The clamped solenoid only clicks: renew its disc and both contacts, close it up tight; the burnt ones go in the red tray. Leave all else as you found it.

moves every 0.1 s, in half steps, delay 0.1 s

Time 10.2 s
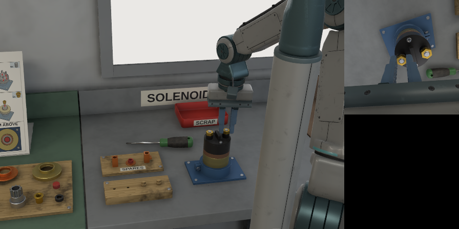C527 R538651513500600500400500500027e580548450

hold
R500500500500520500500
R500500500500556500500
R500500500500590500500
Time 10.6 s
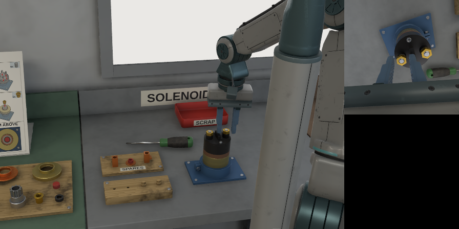C527 R538651513500600500400500509027e579547449

R500500500500608500500
R500500500500616500500
R500500500500620500500
R500500500500620500500
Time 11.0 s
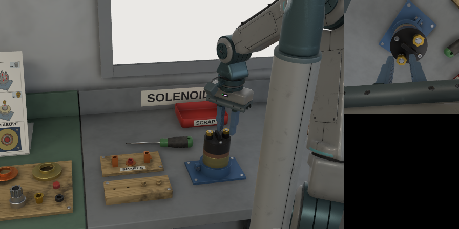C527 R538651513500600500433500574027e574546447

R500498500500620500500
R500500500500620500500
R500500500500620500500
R500500500500620500500
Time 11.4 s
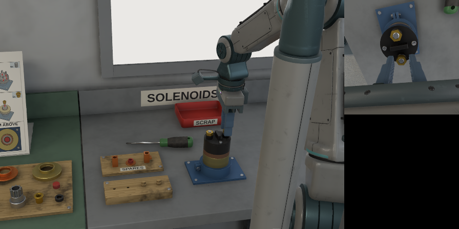C527 R538651513500600500520500598027e569545446

R500500500500620500500
R500500500500620500500
R500500500500620500500
R500500500500620500500
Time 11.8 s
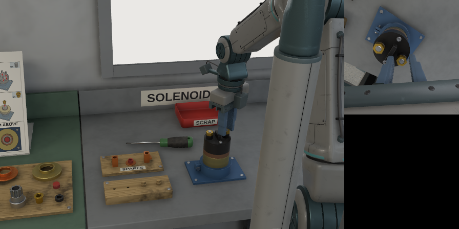C527 R538651513500600500580500560027e566545444

R500500500500620502500
R500500500500620502500
R500500498500620500500
R500500500500620500500
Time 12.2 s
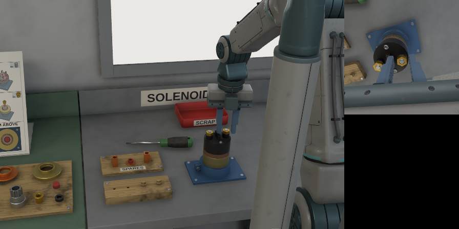C527 R538651513500600500598500481027e562545443

R500500500500620500500
R500500500500620502500
R500500500500620502500
R500500500500620500500
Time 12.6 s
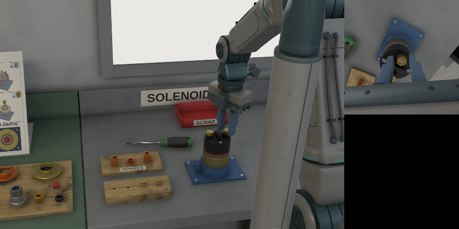C527 R538651513500600500543500410027e559545442

R500500500500620500500
R500500500500614500500e494500499
R500500500500606500500
R500498500500580500500
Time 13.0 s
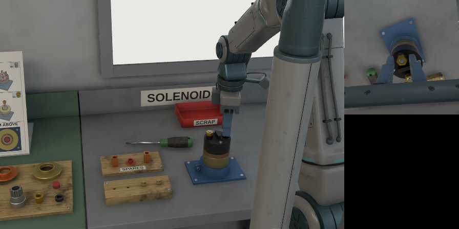C527 R538651513500600500475500403027e558545442

R498500500500542500500
hold
R502500500
R502500500500500500473
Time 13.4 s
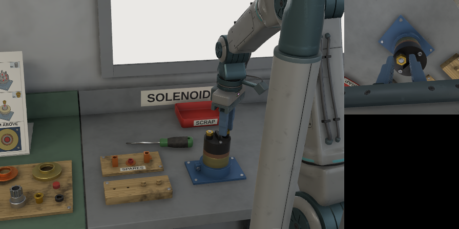C527 R538651513500600500450500414027e557545442

hold
R500500500
hold
R500500500500480500500
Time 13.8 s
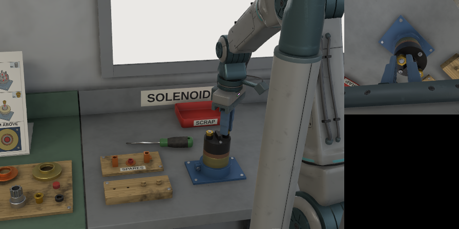C527 R538651513500600500450500414016e557545442

R500500500500444500500
R500500500500410500500
R500500500500390500500
R500500500500384500500
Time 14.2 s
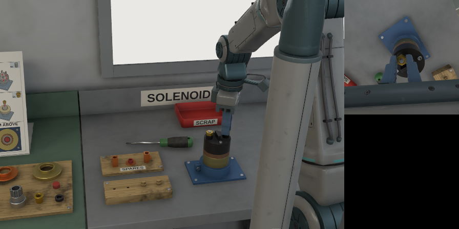C527 R538651513500600500500500400016e559545442

R500500500500380500500
R500500500500380500500
R500500500500380500500
R500500502500380500500
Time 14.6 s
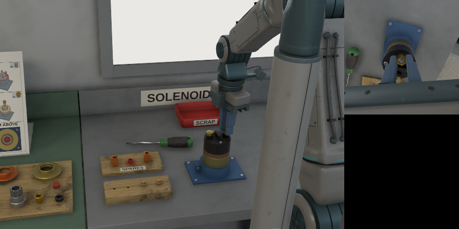C527 R538651513500600500566500425016e562545443

R500500502500380500500
R500500502500380500500
R500500502500380500500
R500500502502380500500
